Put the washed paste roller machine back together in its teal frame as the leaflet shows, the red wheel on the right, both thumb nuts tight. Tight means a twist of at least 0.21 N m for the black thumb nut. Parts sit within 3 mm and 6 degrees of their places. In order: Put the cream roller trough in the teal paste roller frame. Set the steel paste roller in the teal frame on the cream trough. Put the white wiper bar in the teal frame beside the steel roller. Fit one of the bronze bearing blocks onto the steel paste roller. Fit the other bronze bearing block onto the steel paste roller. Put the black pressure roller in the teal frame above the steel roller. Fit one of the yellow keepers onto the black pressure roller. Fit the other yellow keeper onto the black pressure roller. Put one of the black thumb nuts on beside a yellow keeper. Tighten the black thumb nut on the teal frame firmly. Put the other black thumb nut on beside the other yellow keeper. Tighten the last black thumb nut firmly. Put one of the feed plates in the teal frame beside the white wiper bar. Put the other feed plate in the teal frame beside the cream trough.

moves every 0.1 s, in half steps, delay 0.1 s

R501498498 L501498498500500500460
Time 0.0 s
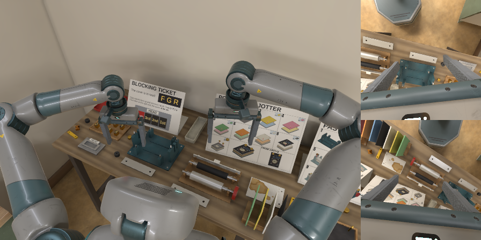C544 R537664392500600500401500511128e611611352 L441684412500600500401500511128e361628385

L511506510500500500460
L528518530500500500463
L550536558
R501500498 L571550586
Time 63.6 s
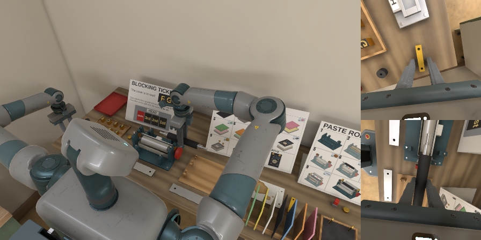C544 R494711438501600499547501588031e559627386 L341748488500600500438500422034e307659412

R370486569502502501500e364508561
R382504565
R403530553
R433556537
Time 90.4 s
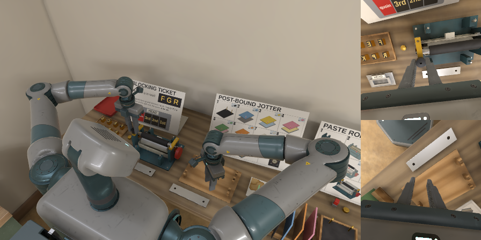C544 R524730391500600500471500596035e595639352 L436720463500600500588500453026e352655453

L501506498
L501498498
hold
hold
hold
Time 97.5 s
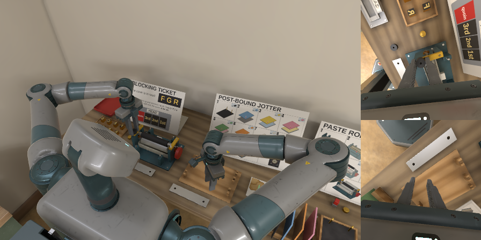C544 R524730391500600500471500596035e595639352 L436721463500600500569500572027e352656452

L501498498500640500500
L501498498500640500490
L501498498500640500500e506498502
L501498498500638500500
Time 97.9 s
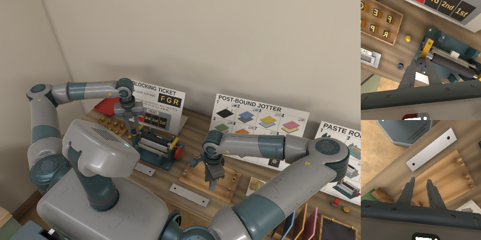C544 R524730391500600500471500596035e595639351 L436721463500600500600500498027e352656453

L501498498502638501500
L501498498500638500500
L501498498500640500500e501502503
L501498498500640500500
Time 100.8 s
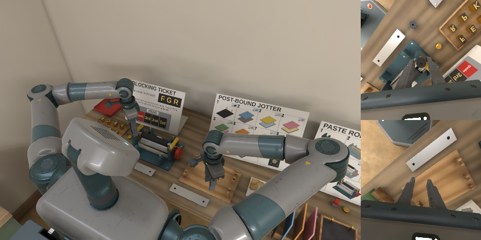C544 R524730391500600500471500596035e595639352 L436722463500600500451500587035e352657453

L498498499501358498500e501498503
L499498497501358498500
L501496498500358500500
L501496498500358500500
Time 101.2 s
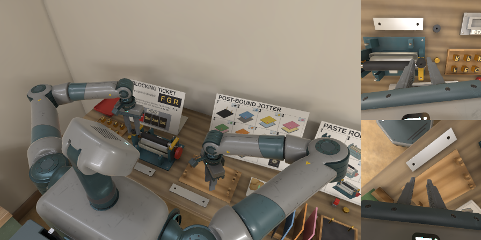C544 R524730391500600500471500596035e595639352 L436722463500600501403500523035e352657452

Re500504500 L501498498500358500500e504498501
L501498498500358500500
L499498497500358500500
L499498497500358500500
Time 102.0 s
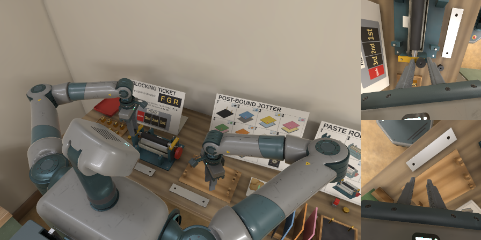C544 R524730391500600500471500596035e595640352 L436721464500600500487500401035e352656452

L501498498500358500500e504496501
L501500498500358500500
L501498498500358500500
L499498496500358500500
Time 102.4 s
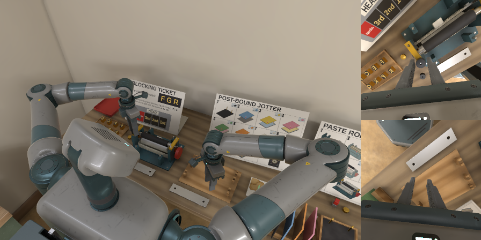C544 R524730391500600500471500596035e595640351 L436722464500600500565500424035e352656453

L501498498500358500500e506496502
L499498497500358500500
L501498498500358500500
L501496498500356500500
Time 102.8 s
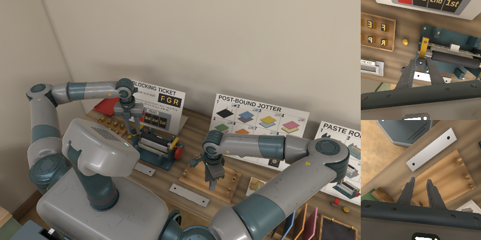C544 R524730391500600500471500596035e595640351 L436722463500600500600500498035e352656452

L501498498500356500500
L501498498500358500500e506498502
L499498497500360500500
L499498496500392500500
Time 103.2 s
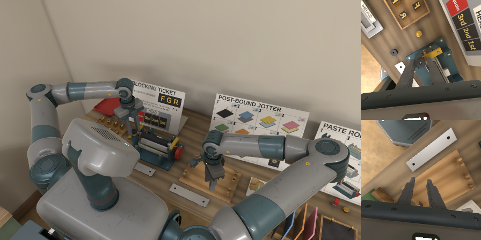C544 R524730391500600500471500596035e595640352 L436722464501600500568499573035e352656452

L501496496500436500500
L501498498
hold
hold
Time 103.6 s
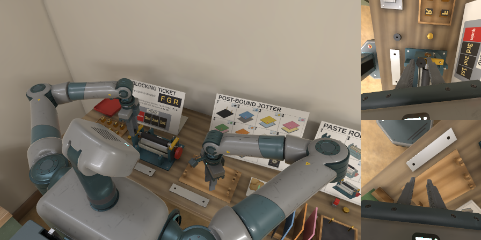C544 R524730391500600500471500596035e595640352 L436722463500600500527500596035e352656452

hold
L501498498500546500484
L501498498500590500500e506496502
L501498498500626500500
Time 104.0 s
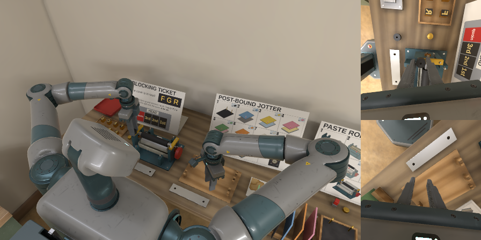C544 R524730391500600500471500596035e595640352 L436722464500600500531500595027e352656452

L501498498500636500500
L501498498500638500500
L501498498500638500500
L501498498500638500500e504498501
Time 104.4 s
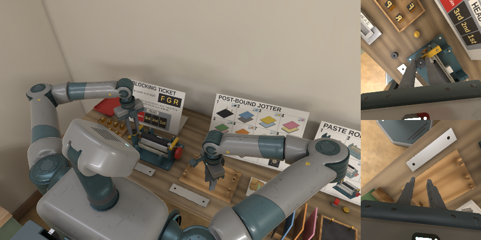C544 R524730391500600500471500596035e595640351 L436722463500600500588500547027e352656453

L501498498500638500500
L501498498500640500500
L501498498501640498500
L501498498501640498500e502500501
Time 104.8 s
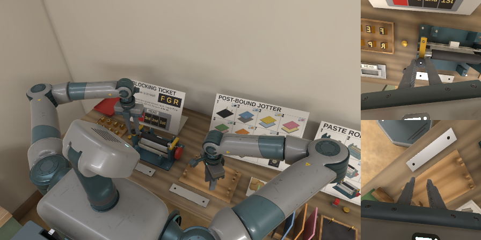C544 R524730391500600500471500596035e595640351 L436722463500600500595500469027e352656453

L501498498501638498500
L501498496500638500500
L501498496500638500500
L501498496500640500500
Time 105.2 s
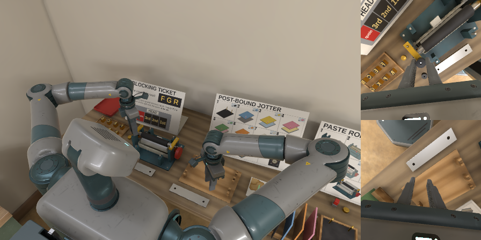C544 R524730391500600500471500596035e595640352 L436722464500600500542500409027e352656453

L501498496500640500500e501502503
L501498496500638500500
L501498496500638500500
L501498496500638500500e503500503
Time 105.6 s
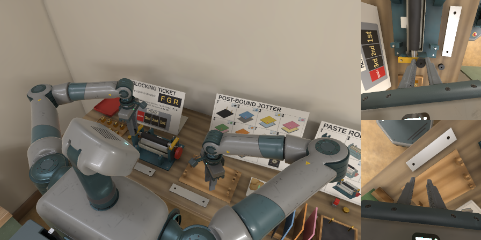C544 R524730391500600500471500596035e595639352 L436722464500600500462500407027e352657453

L501498496500640500500
L501498496500640500500
L501498496500640500500e503500503
L501498496500638500500
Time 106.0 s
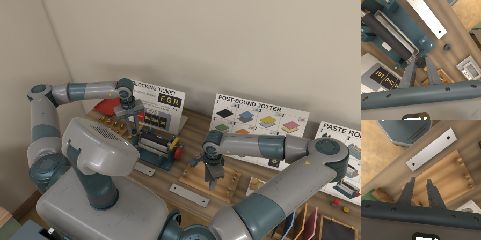C544 R524730391500600500471500596035e595639352 L436722464500600500407500464027e352657453

L501498496500638500500
L501498496500638500500
L501498496500640500500e503500503
L501498496500640500500
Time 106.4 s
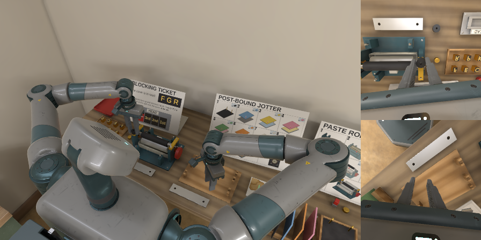C544 R524730391500600500471500596035e595639352 L436722464500600500410500543027e352657453

L501498496500632500500
L501498496500594500500
hold
hold
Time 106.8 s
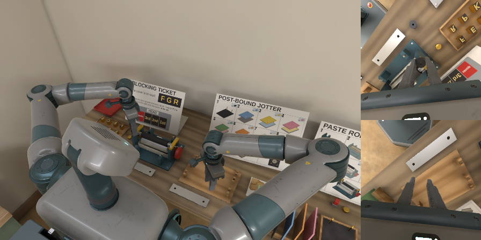C544 R524730391500600500471500596035e595639352 L436722464500600500464500593027e352657453

hold
hold
L501498496500454500510
L501498496500408500508e503496503
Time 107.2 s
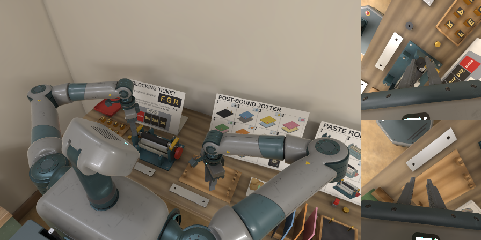C544 R524730391500600500471500596035e595639352 L436722464500600500470500596027e352657453

L501498498500372500500
L499496497500360500500
L499496497500358500500
L499498497500358500500e503498503
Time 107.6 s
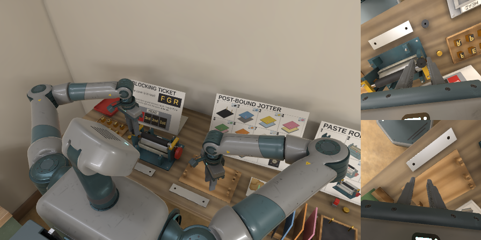C544 R524730391500600500471500596035e595639352 L436722463500600500421500561035e352657453

L501498498500358500500
L501498498500358500500
L501498498500358500500
Re500504500 L501498498501358498500e502498501
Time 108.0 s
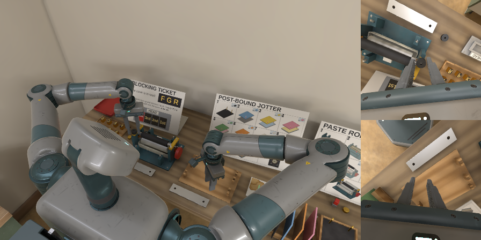C544 R524730391500600500471500596035e595639352 L436722463500600500402500481035e352657453

L501498498501358498500
L501498498500358500500
L499498497500356500500
Re500500500 L499498497500356500500e504498501
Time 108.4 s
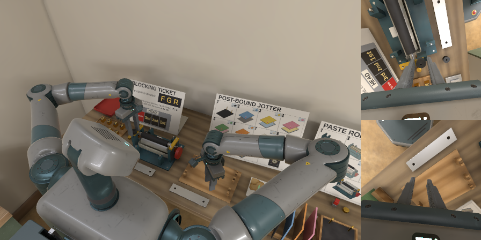C544 R524730391500600500471500596035e595640352 L436722463500600500448501415035e352657453

L501498498500358500500
L501496498500358500500
L501498498500358500500e504496501
L499498497500358500500
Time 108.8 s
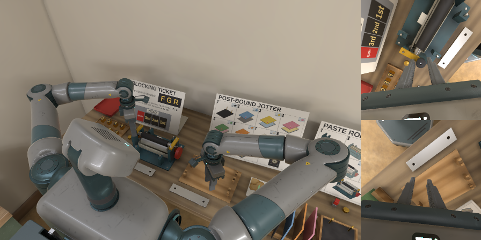C544 R524730391500600500471500596035e595639351 L436722463500600500529500404035e352656453

L499498497500358500500
L501498498500358500500
L501498498500358500500
L501498498500358500500e504498501
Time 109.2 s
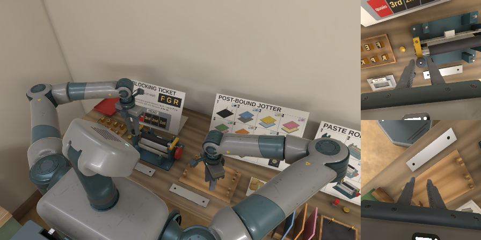C544 R524730391500600500471500596035e595639351 L436722463500600500591500457035e352656452

L501498496500358500500
L501498496500358500500
L501498498500358500500
Re500500500 L499498497500358500500e504496501
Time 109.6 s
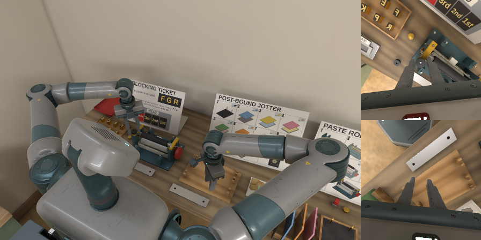C544 R524730391500600500471500596035e595639352 L436722463501600500592499539035e351656452

L499498497500358500500
L499498497500390500500
L501496498500436500500
hold
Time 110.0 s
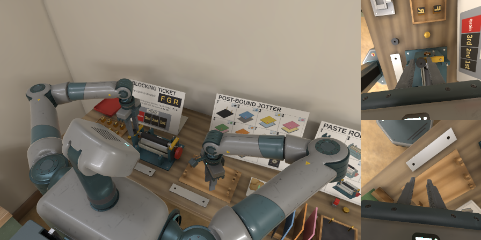C544 R524730391500600500471500596035e595639352 L436722463501600500536499593035e351656452

hold
hold
hold
L501498498500546500484
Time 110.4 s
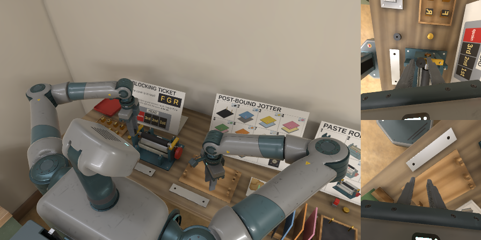C544 R524730391500600500471500596035e595639352 L436722463501600500526500597035e351656452

L501498498500590500500
L501500498502626501500e508500502
L501500498502636501500
L501500498502638501500
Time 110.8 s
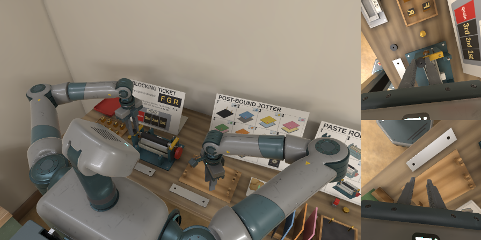C544 R524730391500600500471500596035e595639352 L436722463501600500570499572026e351656452

L501500498500638500490
L501500498500638500500e504500501
L501500498500640500500
L501500498500640500500
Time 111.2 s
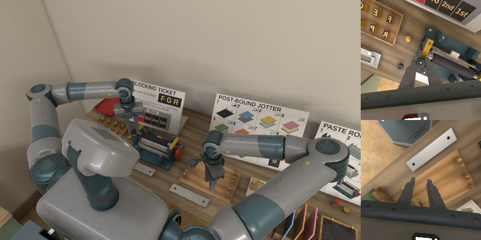C544 R524730391500600500471500596035e595639352 L436722463500600500600500499026e352656452

L501500498500640500500
L501500498500638500500e502502501
L501500498500638500500
L501500498500638500500
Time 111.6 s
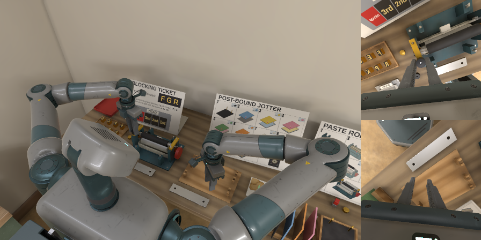C544 R524730391500600500471500596035e595639352 L436722463500600500567500426026e352656452

L501500496500638500500
L501500496500640500500e501502503
L501500496501640498500
L501500496501640498500
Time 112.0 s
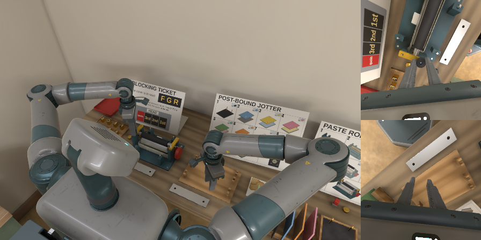C544 R524730391500600500471500596035e595639352 L436722464500600500492500400026e352657453

L501500496501638498500e503500503
L501500496500638500500
L501500496500638500500
L501498496500640500500
